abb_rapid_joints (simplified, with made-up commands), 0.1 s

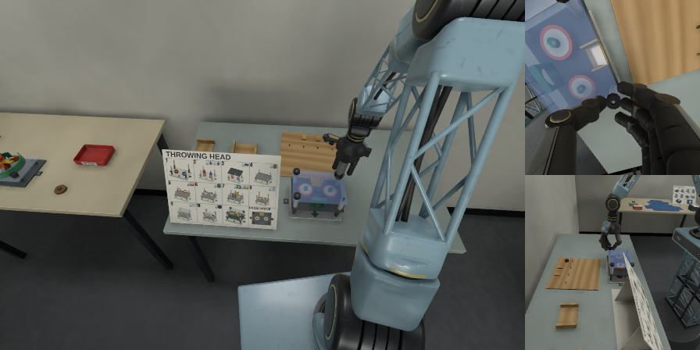R joints 20 29 1 121 0 30 18, 575 -181 973, 0 0 -100, 80 -60 0, 21, tips 0 -22 176, 30 16 177, 0 23 178, -30 16 176. Torso joints 570. Base. Camera 14 194 1714, 61 -8 -79, -12 -99 0
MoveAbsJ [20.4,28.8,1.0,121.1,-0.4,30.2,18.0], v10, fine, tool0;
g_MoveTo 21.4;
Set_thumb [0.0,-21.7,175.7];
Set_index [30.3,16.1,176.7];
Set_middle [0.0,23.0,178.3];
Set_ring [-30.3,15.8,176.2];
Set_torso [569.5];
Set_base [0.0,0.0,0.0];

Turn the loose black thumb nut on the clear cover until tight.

MoveAbsJ [14.3,28.9,-6.2,121.1,6.6,30.2,38.7], v300, fine, tool0;
g_MoveTo 6.4;
Set_thumb [0.0,-16.7,173.7];
Set_index [30.3,18.1,176.7];
Set_middle [0.0,16.0,176.3];
Set_ring [-30.3,17.6,177.1];
